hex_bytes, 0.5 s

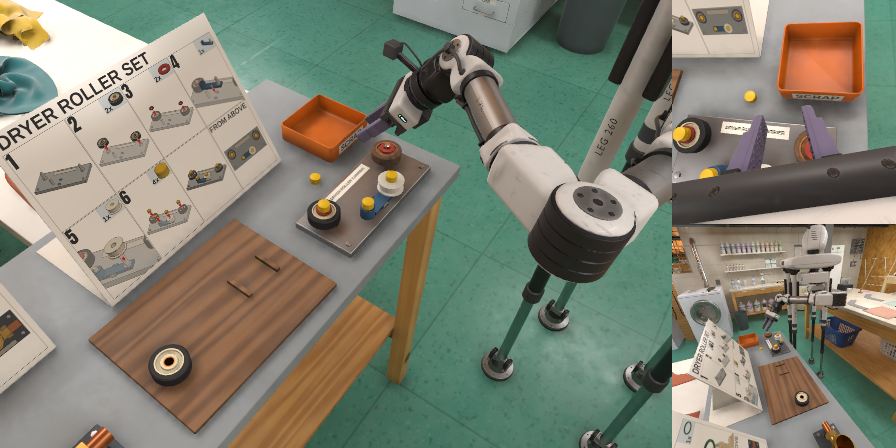R 64 658 829, -62 75 23, 34 -1 94, 40. Base. Camera 763, 0 74 67, 100 -1 0

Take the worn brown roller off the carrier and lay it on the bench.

59694E7487B5802858547800800800
